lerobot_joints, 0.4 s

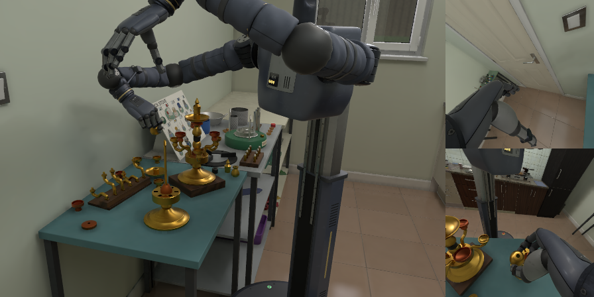R joints 56 51 -54 85 111 -109 -65, 421 -286 293, -40 -14 -91, -33 95 0, 17, tips 15 24 124, 15 66 125, 7 45 63, -10 42 56, -22 42 51. L joints 98 24 -68 86 63 -96 55, 616 86 547, 0 0 -100, -100 0 0, 96, tips 15 12 123, 21 -106 124, 4 -106 125, -13 -107 122, -28 -104 102. Torso joints 833. Base. Camera 903 864 656, -52 -79 -33, -84 54 3
{"right_j1.pos": 55.8, "right_j2.pos": 51.1, "right_j3.pos": -53.9, "right_j4.pos": 84.8, "right_j5.pos": 111.1, "right_j6.pos": -109.5, "right_j7.pos": -64.8, "right_grip.pos": 17, "right_thumb_x.pos": 15.0, "right_thumb_y.pos": 23.7, "right_thumb_z.pos": 124.3, "right_index_x.pos": 14.9, "right_index_y.pos": 65.6, "right_index_z.pos": 125.0, "right_middle_x.pos": 6.7, "right_middle_y.pos": 45.0, "right_middle_z.pos": 62.8, "right_ring_x.pos": -10.1, "right_ring_y.pos": 42.2, "right_ring_z.pos": 56.0, "right_little_x.pos": -22.0, "right_little_y.pos": 41.9, "right_little_z.pos": 50.6, "left_j1.pos": 98.4, "left_j2.pos": 24.3, "left_j3.pos": -68.1, "left_j4.pos": 85.8, "left_j5.pos": 63.3, "left_j6.pos": -96.5, "left_j7.pos": 55.0, "left_grip.pos": 100, "left_thumb_x.pos": 15.1, "left_thumb_y.pos": 12.0, "left_thumb_z.pos": 123.1, "left_index_x.pos": 21.1, "left_index_y.pos": -105.7, "left_index_z.pos": 124.2, "left_middle_x.pos": 4.0, "left_middle_y.pos": -106.2, "left_middle_z.pos": 125.3, "left_ring_x.pos": -12.5, "left_ring_y.pos": -106.9, "left_ring_z.pos": 121.5, "left_little_x.pos": -28.1, "left_little_y.pos": -104.4, "left_little_z.pos": 102.2, "t1.pos": 833.3, "forward.pos": 0.0, "left.pos": 0.0, "turn_left.pos": 0.0}

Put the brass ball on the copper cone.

{"right_j1.pos": 71.6, "right_j2.pos": 40.5, "right_j3.pos": -72.1, "right_j4.pos": 83.8, "right_j5.pos": 117.1, "right_j6.pos": -109.9, "right_j7.pos": -68.3, "right_grip.pos": 2, "right_thumb_x.pos": 16.3, "right_thumb_y.pos": 43.5, "right_thumb_z.pos": 119.3, "right_index_x.pos": 18.4, "right_index_y.pos": 47.6, "right_index_z.pos": 119.0, "right_middle_x.pos": 6.7, "right_middle_y.pos": 45.0, "right_middle_z.pos": 62.8, "right_ring_x.pos": -10.6, "right_ring_y.pos": 41.7, "right_ring_z.pos": 56.5, "right_little_x.pos": -21.2, "right_little_y.pos": 41.0, "right_little_z.pos": 51.2, "left_j1.pos": 98.3, "left_j2.pos": 24.3, "left_j3.pos": -68.1, "left_j4.pos": 86.0, "left_j5.pos": 63.3, "left_j6.pos": -96.5, "left_j7.pos": 55.0, "left_grip.pos": 100, "left_thumb_x.pos": 15.1, "left_thumb_y.pos": 12.0, "left_thumb_z.pos": 123.1, "left_index_x.pos": 21.1, "left_index_y.pos": -105.7, "left_index_z.pos": 124.2, "left_middle_x.pos": 4.0, "left_middle_y.pos": -106.2, "left_middle_z.pos": 125.3, "left_ring_x.pos": -12.5, "left_ring_y.pos": -106.9, "left_ring_z.pos": 121.5, "left_little_x.pos": -28.1, "left_little_y.pos": -104.4, "left_little_z.pos": 102.2, "t1.pos": 833.8, "forward.pos": 0.0, "left.pos": 0.0, "turn_left.pos": 0.0}
